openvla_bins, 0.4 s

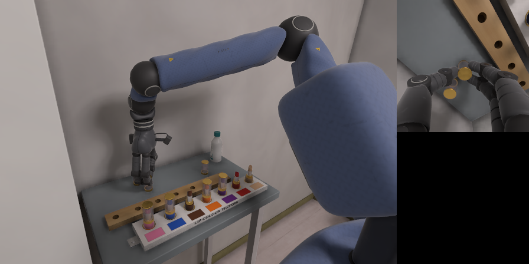R -172 152 738, -2 93 37, -14 36 -92, 16, tips 0 -19 176, 15 20 178, -15 19 178. Base. Camera 469, 2 -93 -37

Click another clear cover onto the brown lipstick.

132 112 119 128 128 128 1 128 128 129 128 128 128 128 127 128 128 128 128
